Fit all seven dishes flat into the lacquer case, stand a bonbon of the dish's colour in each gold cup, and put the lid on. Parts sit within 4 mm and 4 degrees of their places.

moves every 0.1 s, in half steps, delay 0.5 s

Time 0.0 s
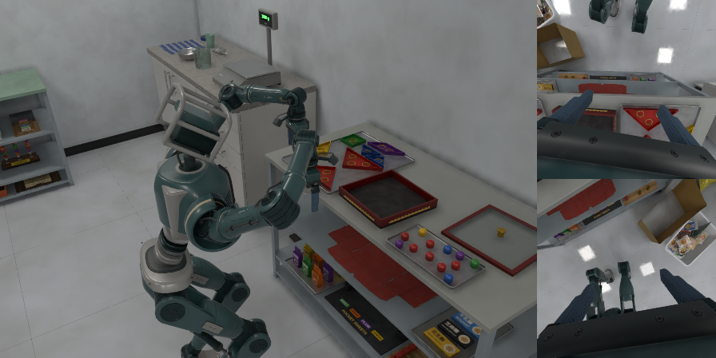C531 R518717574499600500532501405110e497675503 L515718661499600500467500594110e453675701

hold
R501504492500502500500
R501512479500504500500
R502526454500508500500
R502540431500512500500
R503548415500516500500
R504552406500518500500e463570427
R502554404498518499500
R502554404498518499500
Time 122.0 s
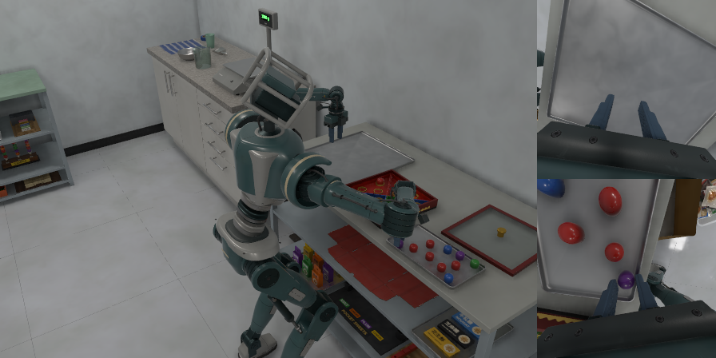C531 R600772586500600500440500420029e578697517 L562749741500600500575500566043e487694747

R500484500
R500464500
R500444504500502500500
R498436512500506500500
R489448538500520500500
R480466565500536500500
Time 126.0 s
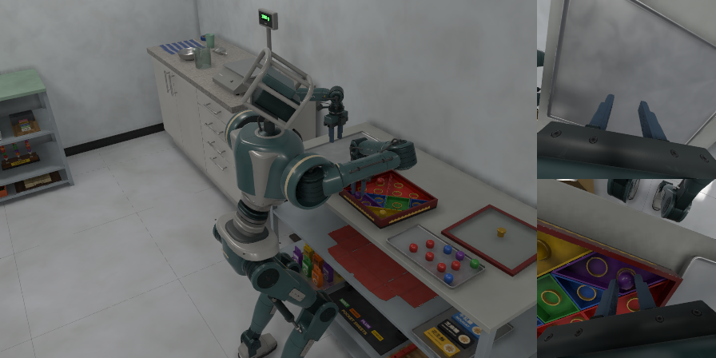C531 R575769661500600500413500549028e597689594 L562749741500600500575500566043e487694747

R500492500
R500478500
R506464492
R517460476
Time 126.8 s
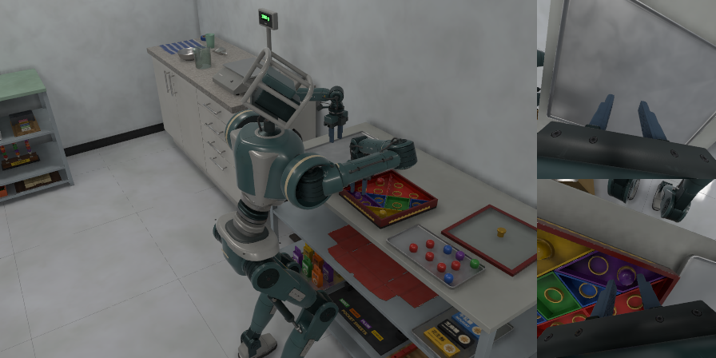C531 R576765660500600500413500549036e597687592 L562749741500600500575500566043e487694747

R561502408498500500500
R561502408
R561502410
R561502410
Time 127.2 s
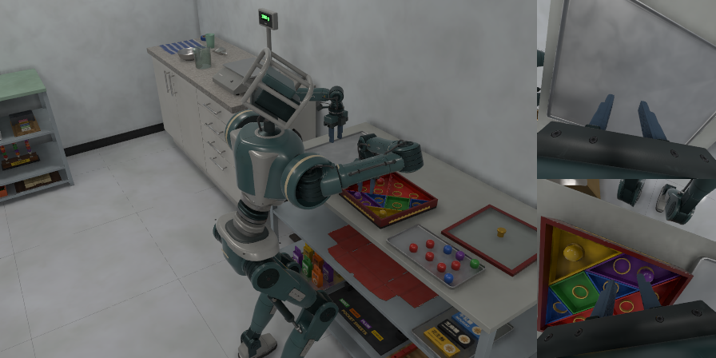C531 R583761650500600501413500549036e599685582 L562749741500600500575500566043e487694747

R561502408e476506415
R561502408498500500500
R561500410
R561502408
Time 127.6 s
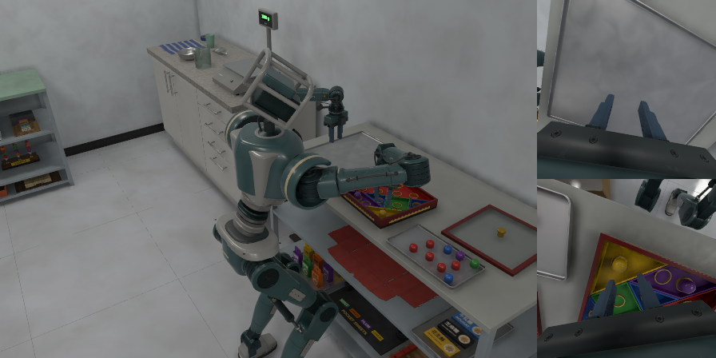C531 R595762631500600500413500549036e599685561 L562749741500600500575500566043e487694747

R561504408
R557508412
R550512421498500500500
R544516433
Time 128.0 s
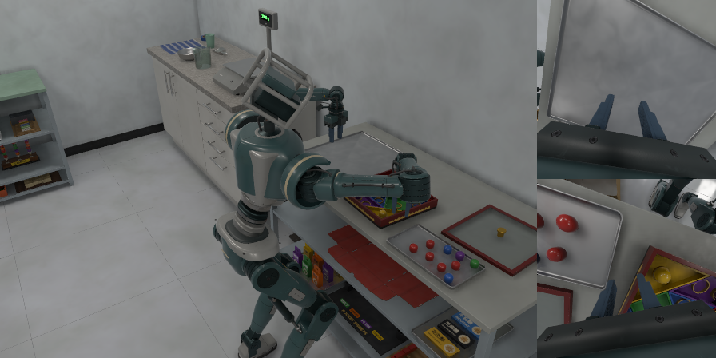C531 R608762612500600501413500549036e594687543 L562749741500600500575500566043e487694747

R533516451e488502484
R521514469
R510508484
hold
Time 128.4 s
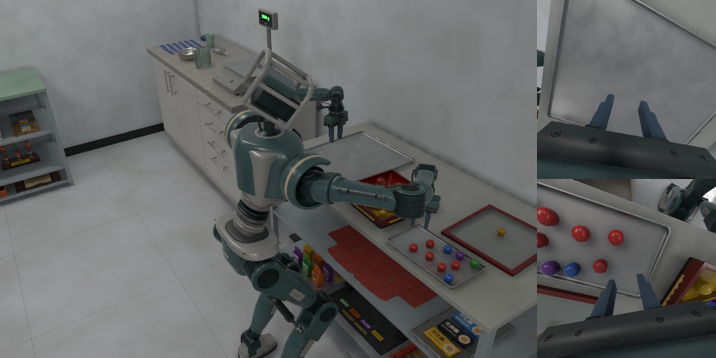C531 R620763594500600501413500549036e587691529 L562749741500600500575500566043e487694747

hold
hold
R502508502
R504516504
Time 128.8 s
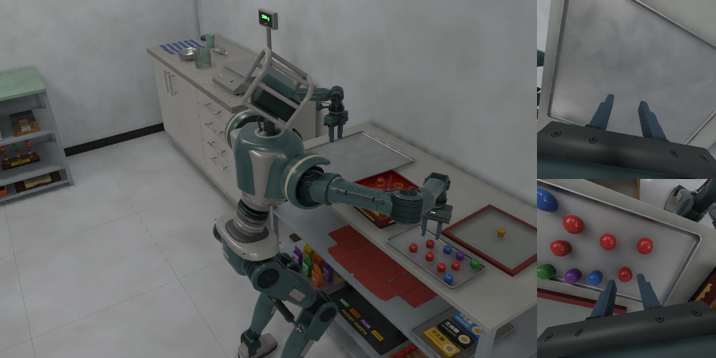C531 R626766584500600500413500549036e584693525 L562749741500600500575500566043e487694747

R502524504
R502524504
R500522500
R500516500
hold
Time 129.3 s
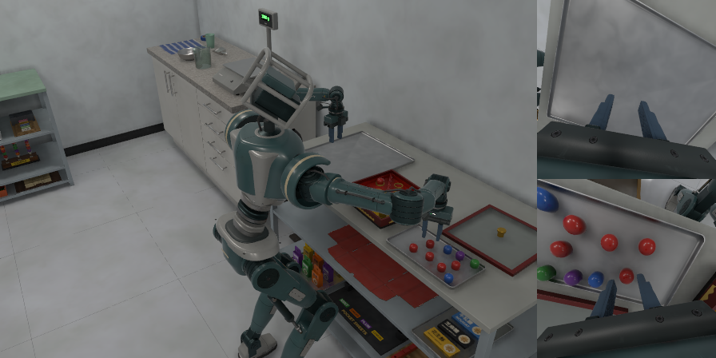C531 R627768585500600500413500549036e585693526 L562749741500600500575500566043e487694747

hold
hold
R500500500500500500497
hold
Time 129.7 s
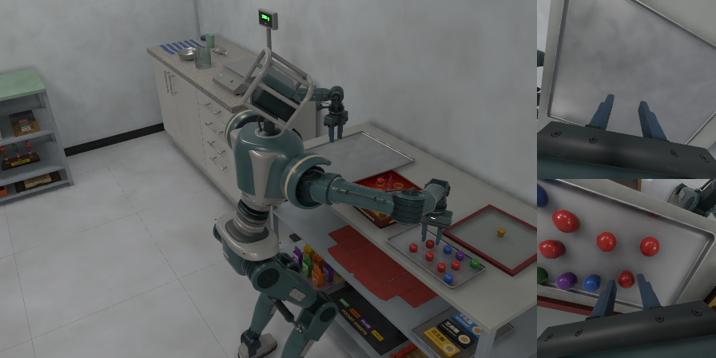C531 R627772585500600500413500549036e586694527 L562749741500600500575500566043e487694747

R500500500500500500497
hold
R500500500500500500497
hold
R500500500500500500497
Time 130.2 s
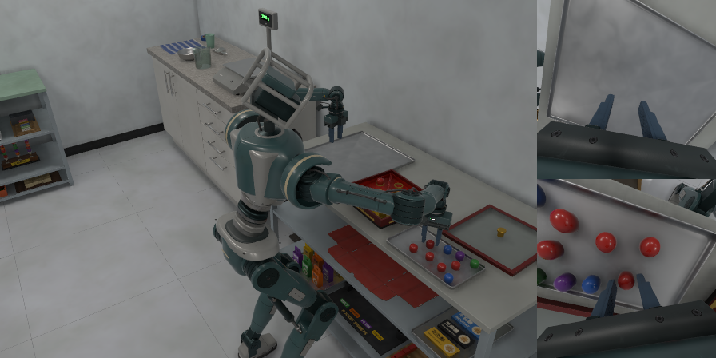C531 R627773585500600500413500549033e586694527 L562749741500600500575500566043e487694747

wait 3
R500484500
R500466502
R500446504
R496436508
R485446532500496502500
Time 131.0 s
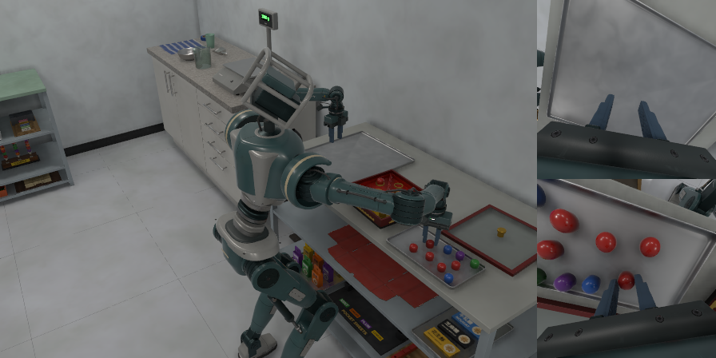C531 R627773585500600500413500549028e586694527 L562749741500600500575500566043e487694747

R472466557500490502500
R462484585500486500500e529480547
R453494597500484500500e532478557
R449498603500482500500e536480571
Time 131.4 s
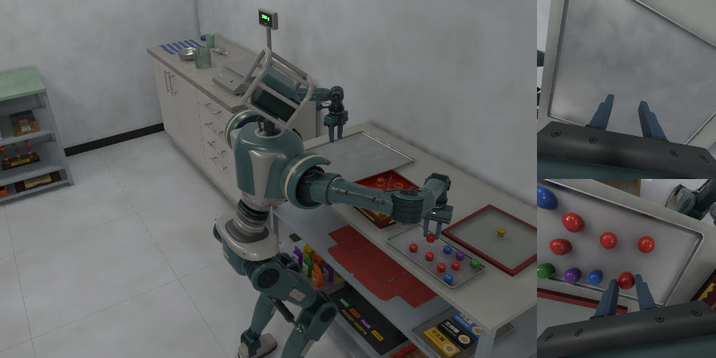C531 R627765586501600500413500549028e585693526 L562749741500600500575500566043e487694747

R449500605500482500500e534482575
R451500605502484500500e532484583
R451498605502484500500
R449498605502484500500
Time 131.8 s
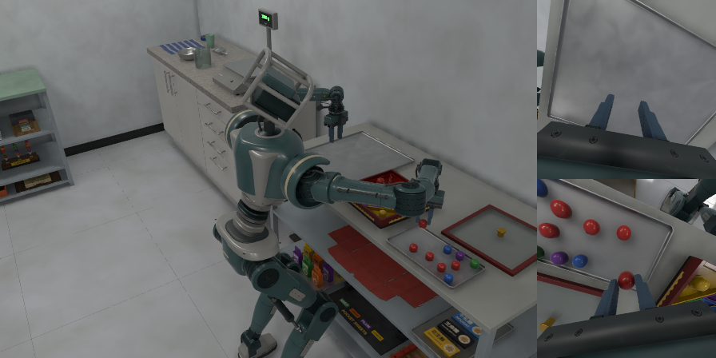C531 R621758598500600500409500542028e588690530 L562749741500600500575500566043e487694747

R449498605500482500500
R451498603500482500500
R451500603500482500500e505494600
R449498603502484500500e499496600
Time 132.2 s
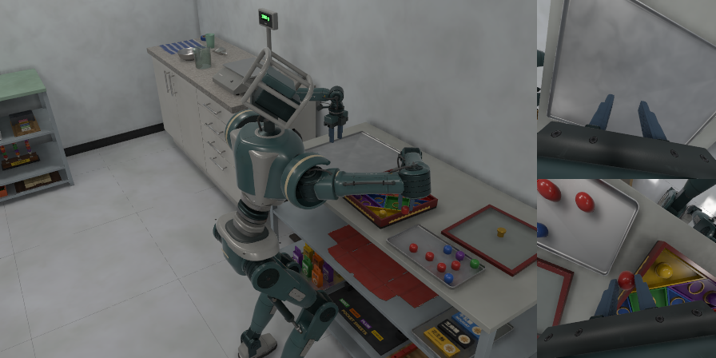C531 R610758620500600500405500531028e595686546 L562749741500600500575500566043e487694747

R449498603502484500500e491496604
R451502601502484500500
R453506599500484500500
R458512585500486500500
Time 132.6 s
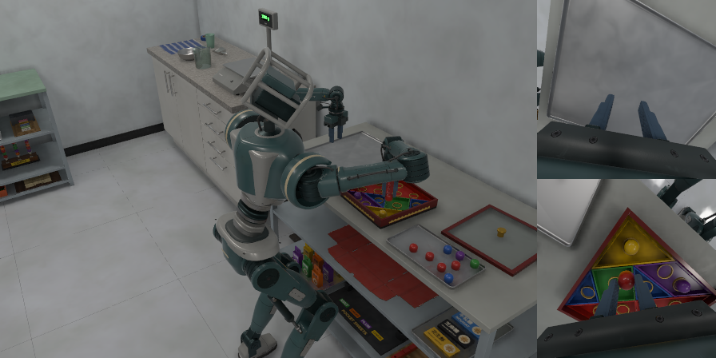C531 R599758641500600499402500518028e599684566 L562749741500600500575500566043e487694747

R466516567502488500500
R479516545502492500500
R487512528
R494506512500498500500
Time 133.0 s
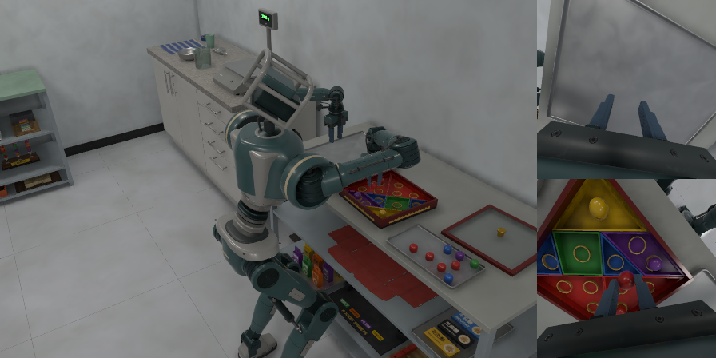C531 R588758664500600500400500505028e596685593 L562749741500600500575500566043e487694747

hold
hold
hold
hold
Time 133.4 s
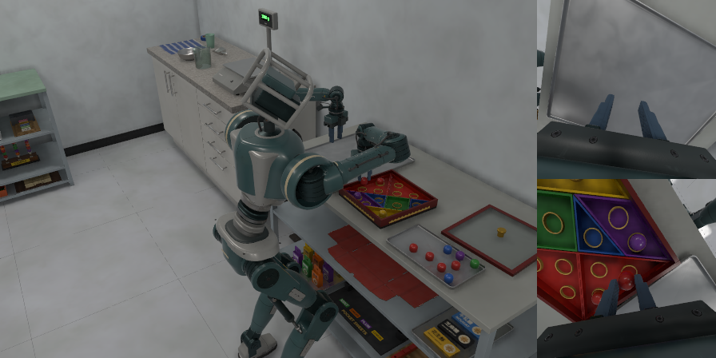C531 R583761675500600500400500499028e594687602 L562749741500600500575500566043e487694747

R500510502
R500522502
R498530502
R498528500
R500522500
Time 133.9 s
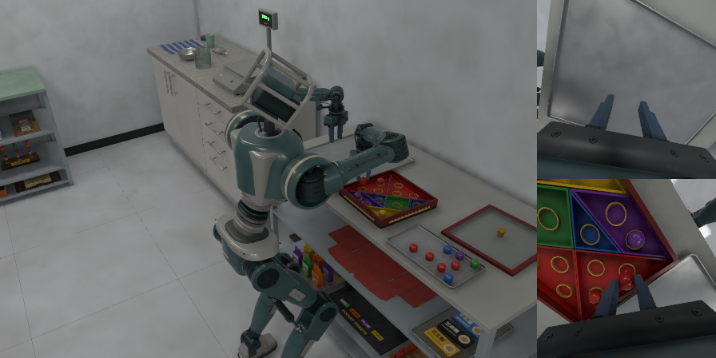C531 R582761676500600500400500499028e593688604 L562749741500600500575500566043e487694747

R500516500
R500512500
R500510500
R500506500
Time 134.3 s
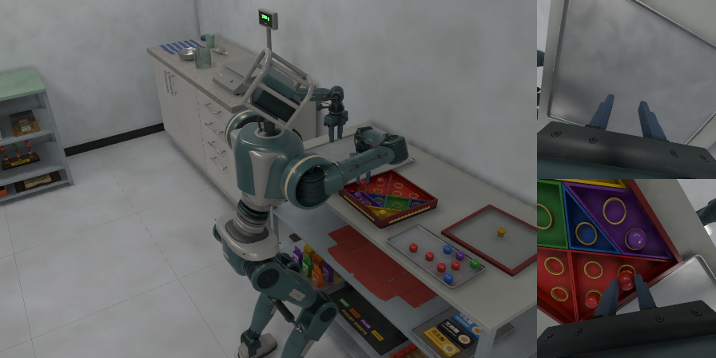C531 R582766676500600500400500499028e593690605 L562749741500600500575500566043e487694747

hold
hold
hold
R500500500500500500508
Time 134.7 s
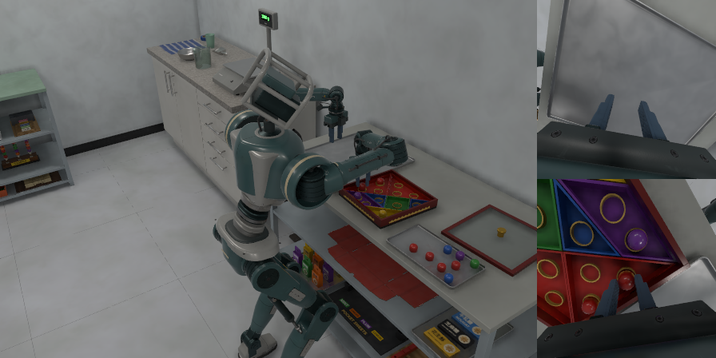C531 R582769676500600500400500499028e593692605 L562749741500600500575500566043e487694747

hold
hold
hold
R500492500
R500476500
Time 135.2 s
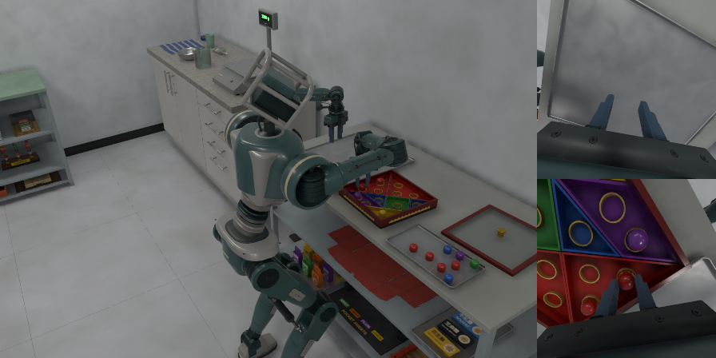C531 R582769676500600500400500499029e593692605 L562749741500600500575500566043e487694747

R504462488
R511460466
R520468439
R527486411
R533498395e525484395
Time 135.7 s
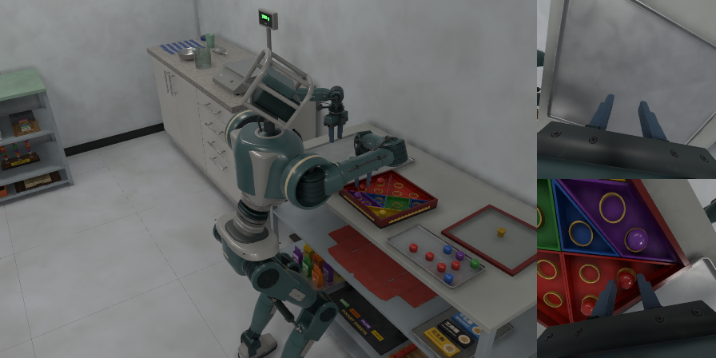C531 R582769676500600500400500499036e593692605 L562749741500600500575500566043e487694747

R533502389e517484392
R533502389
R531502389
R533500387
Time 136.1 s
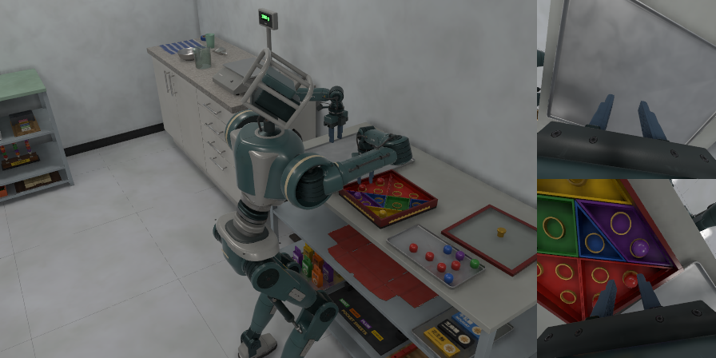C531 R584762669500600500400500499036e595687598 L562749741500600500575500566043e487694747

R533502387
R535502387
R533502389
R533502389e461508395
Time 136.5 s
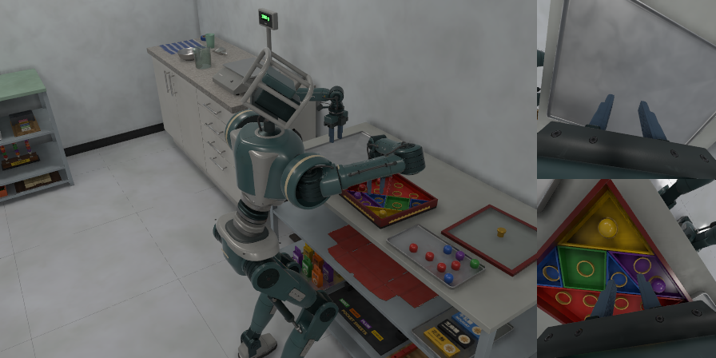C531 R592762644500600501400500499036e599685570 L562749741500600500575500566043e487694747

R531502389
R533502389498500500500
R531506387
R529510397
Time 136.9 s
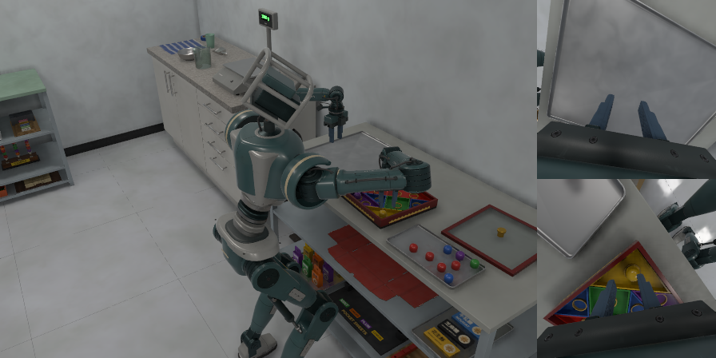C531 R599762621500600501400500499036e595687545 L562749741500600500575500566043e487694747

R524516415
R520518439498500500500
R513516458
R507510478
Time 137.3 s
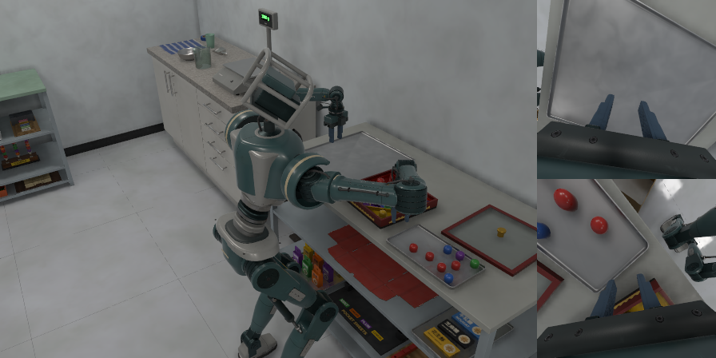C531 R604762601500600501400500498036e587690529 L562749741500600500575500566043e487694747

R502504492
hold
hold
R500508500
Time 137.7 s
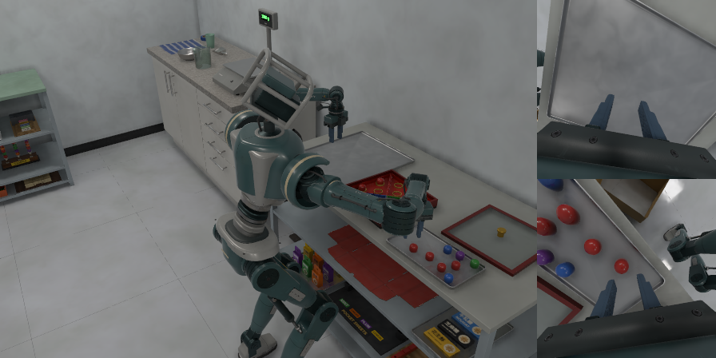C531 R610765583500600501400500498036e577696517 L562749741500600500575500566043e487694747

R502518500
R502524500
R502524502
R500520502
R500516500
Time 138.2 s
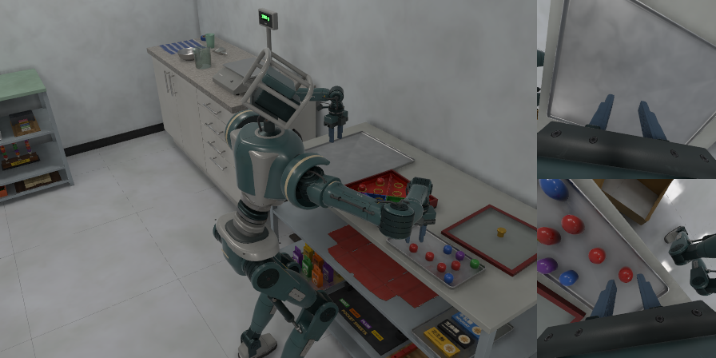C531 R611766580500600500400500498036e576696515 L562749741500600500575500566043e487694747

R500508500
hold
hold
R500500500500500500497
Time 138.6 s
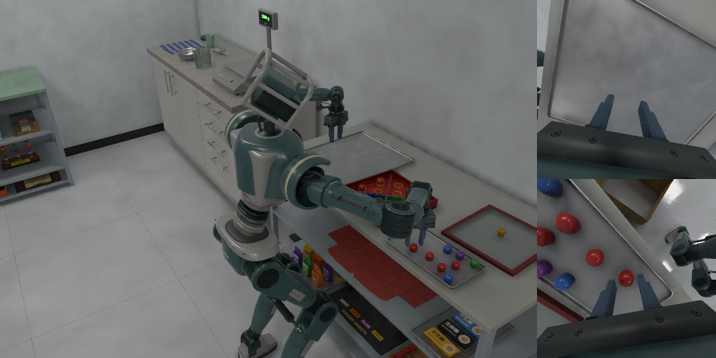C531 R611770580500600500400500499036e577697516 L562749741500600500575500566043e487694747

hold
hold
hold
hold
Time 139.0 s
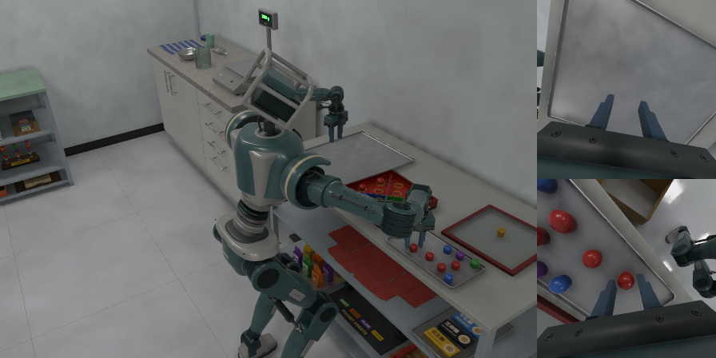C531 R611773580500600500400500499036e577697516 L562749741500600500575500566043e487694747

R500500500500500500497
R500500500500500500497
R500500500500500500497
R500500500500500500497
hold
R500500500500500500497
hold
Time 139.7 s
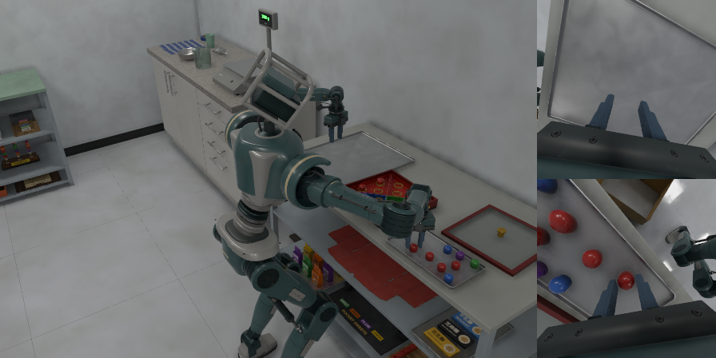C531 R611773580500600500400500499030e577697517 L562749741500600500575500566043e487694747

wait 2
R500484500
R500466500
R500446502
R502436510500502500500
R505446536500508500500
R506466564500516500500
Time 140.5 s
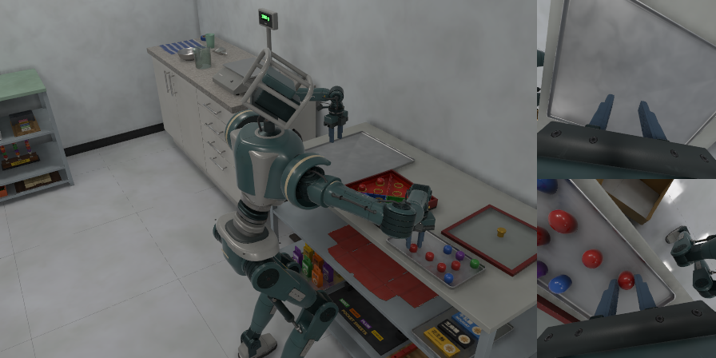C531 R611772580500600500400500499028e577697517 L562749741500600500575500566043e487694747

R509484592500522500500e560466574
R511494606500526500500e564464588
R513498614500526500500e561470600
R513500614502526500500e553480604
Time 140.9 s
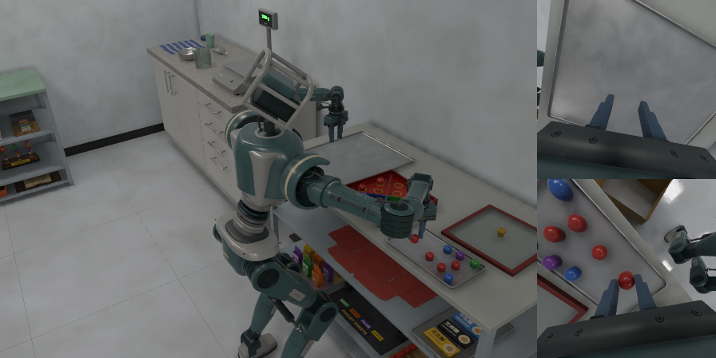C531 R611760583501600500400501501028e577695517 L562749741500600500575500566043e487694747

R513500614502528500500e543484601
R511498612502528498500e535488603
R511498612500526498500e527490605
R511498612502526498500
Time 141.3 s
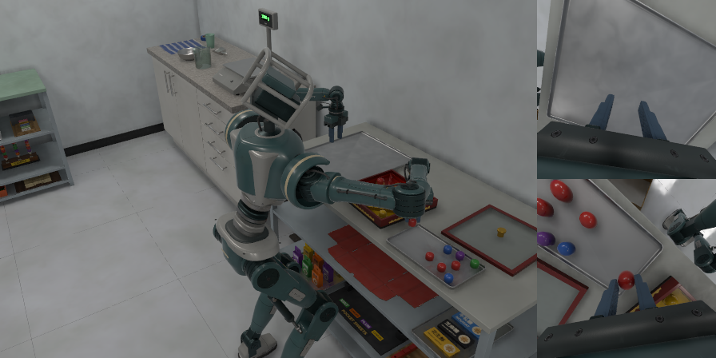C531 R613758601500600500401500516028e587690529 L562749741500600500575500566043e487694747

R511498614502528500500
R513498612502528500500
R511498612500526500500
R511500610500526498500
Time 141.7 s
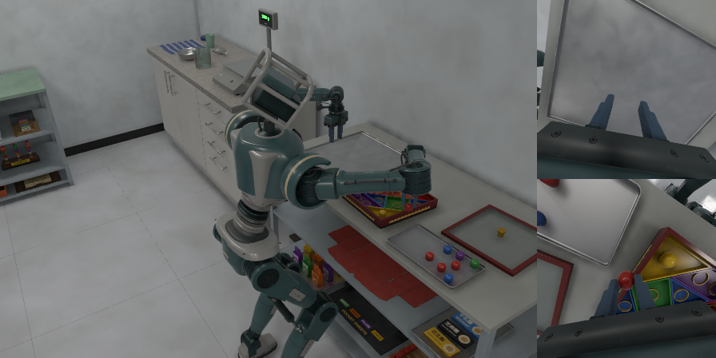C531 R616758627500600500407500537028e598686557 L562749741500600500575500566043e487694747

R511502610500526498500
R511506606502526498500
R509512592502522498500
R510516572502518498500
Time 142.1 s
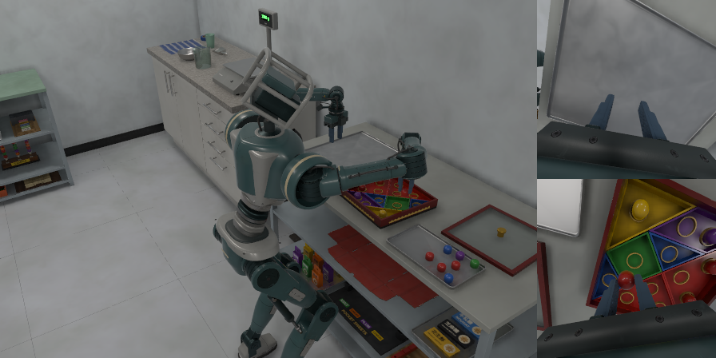C531 R618757648500600500415500553028e600686574 L562749741500600500575500566043e487694747

R509516548500512498500
R505512528500506500500
R504506512500502500500
hold
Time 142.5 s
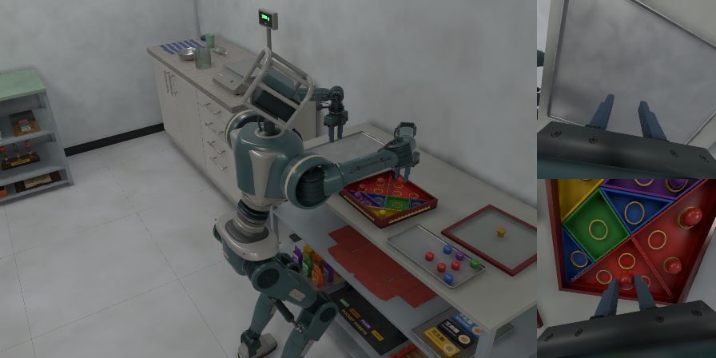C531 R620758671500600500426500568028e596691598 L562749741500600500575500566043e487694747

hold
R500500500
hold
R500506504
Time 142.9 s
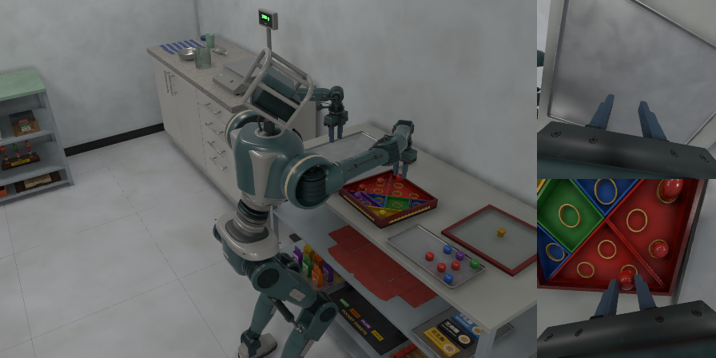C531 R621761680500600500432500573028e589696613 L562749741500600500575500566043e487694747

R502514508
R502526508
R500530504
R500526500
R500520500
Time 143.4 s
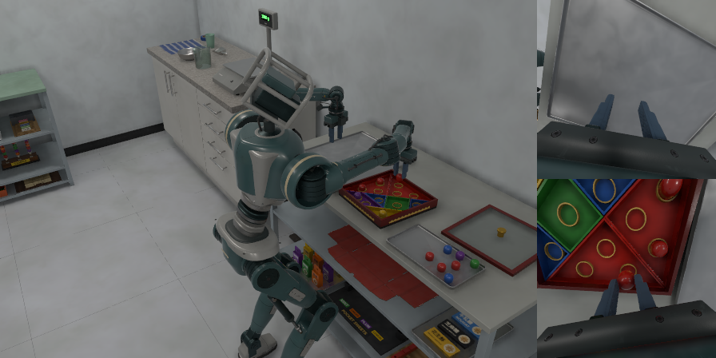C531 R621761681500600500432500573028e589697614 L562749741500600500575500566043e487694747

R500514500
R500512500
hold
hold
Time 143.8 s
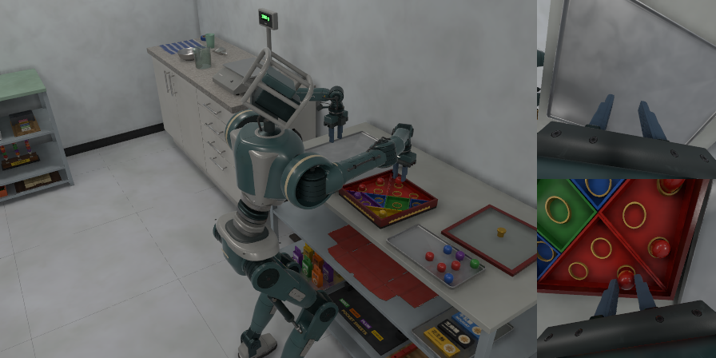C531 R621766682500600500432500573028e587699616 L562749741500600500575500566043e487694747

hold
R500500500500500500508
hold
hold
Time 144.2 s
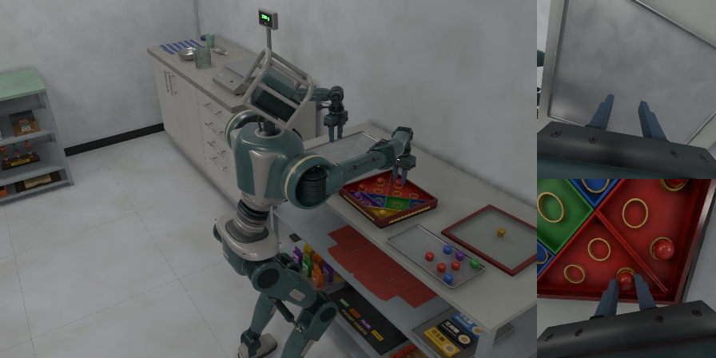C531 R621769682500600500432500573028e587702616 L562749741500600500575500566043e487694747

hold
R500498500
R500484500
R500468496
R503460480500504500500
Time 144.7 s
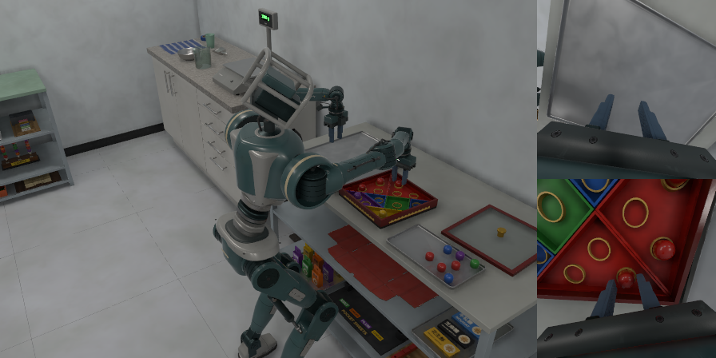C531 R621769682500600500432500573036e587702616 L562749741500600500575500566043e487694747

R507462458500510500500
R514476428500514500500
R519492404500518500500e541462399
R519500393500520500500e537472393
R517502388500522500500e527476389
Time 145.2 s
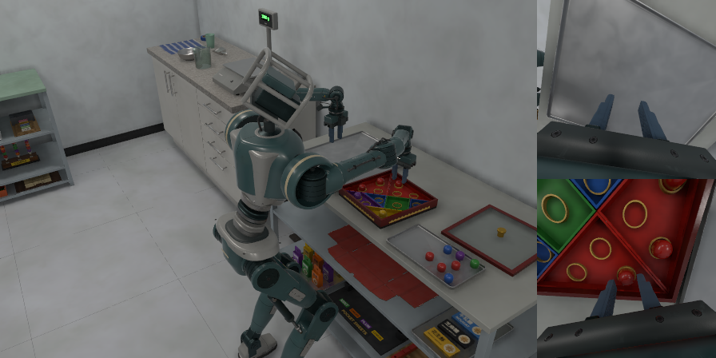C531 R621765681500600500432500573036e589698613 L562749741500600500575500566043e487694747

R517502390500520500500
R519502391500520502500
R519502391500520502500
R519502389500522500500
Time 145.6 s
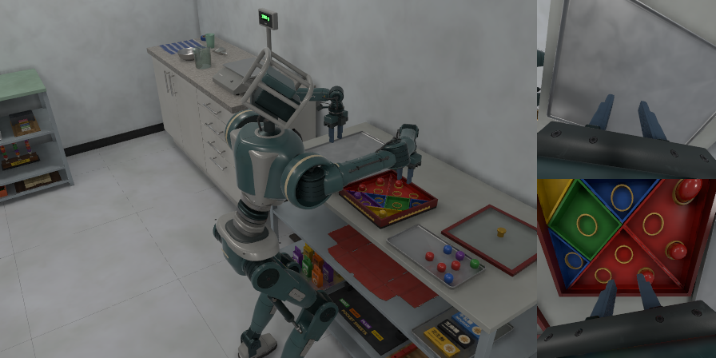C531 R624761668500600500439500579036e595692600 L562749741500600500575500566043e487694747

R519500389500522500500
R519500389498520502500
R519502389498520502500
R519502391498520500500
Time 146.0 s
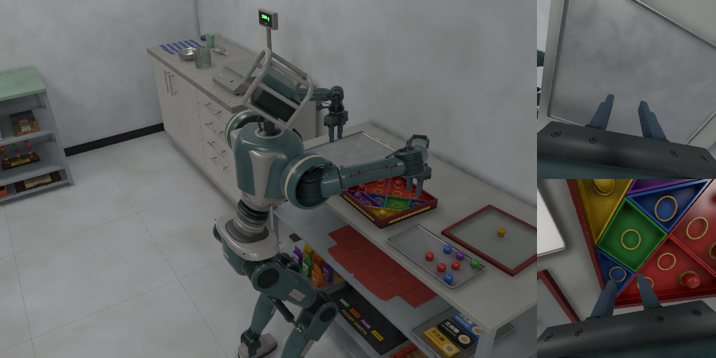C531 R628761645500600500451500587036e600688578 L562749741500600500575500566043e487694747

R517502390500522500500e472500419
R517502390500522500500
R519504391500520500500
R517508394498518500500
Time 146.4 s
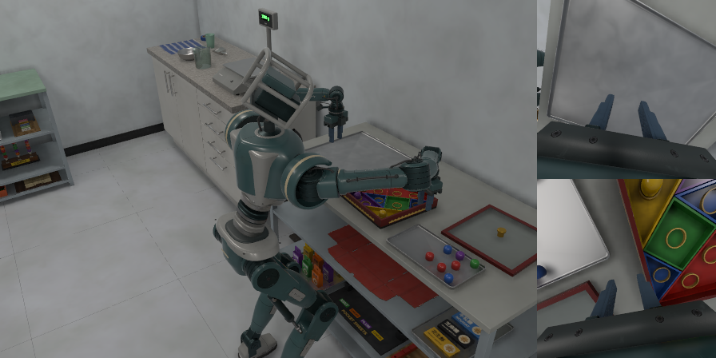C531 R632762622500600501466499594036e598688557 L562749741500600500575500566043e487694747

R515514408498518500500
R512518426498514500500
R507516450500510500500
R505510470
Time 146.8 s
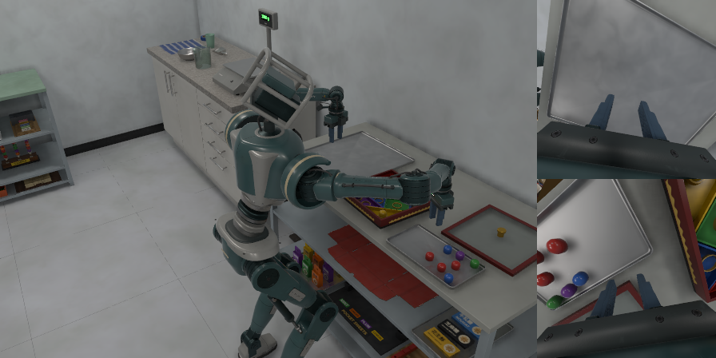C531 R636762596500600501482499598036e591689536 L562749741500600500575500566043e487694747

R502504488500502500500
hold
hold
R502508502
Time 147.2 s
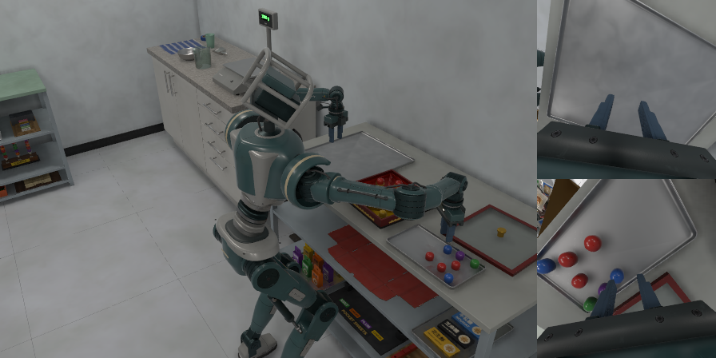C531 R639765580500600500493500600036e587692529 L562749741500600500575500566043e487694747

R504516502
R504522502
R502522502
R500518502
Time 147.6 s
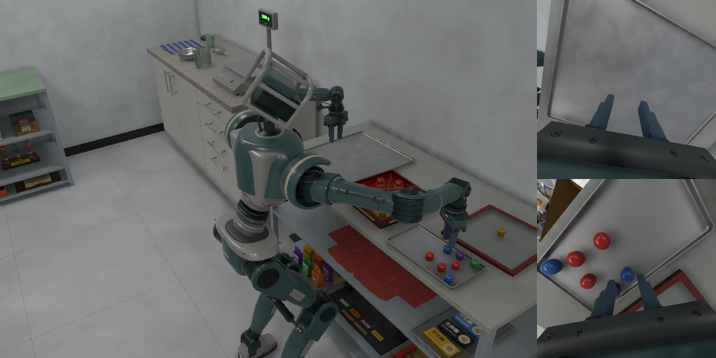C531 R639766576500600501495499600036e586693527 L562749741500600500575500566043e487694747

R500514500
R500508500
hold
hold
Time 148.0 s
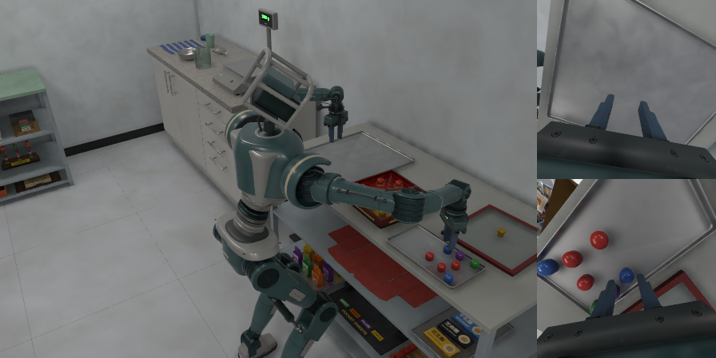C531 R640769577500600500495500600036e587694528 L562749741500600500575500566043e487694747

R500498500500500500497
hold
hold
R500500500500500500497
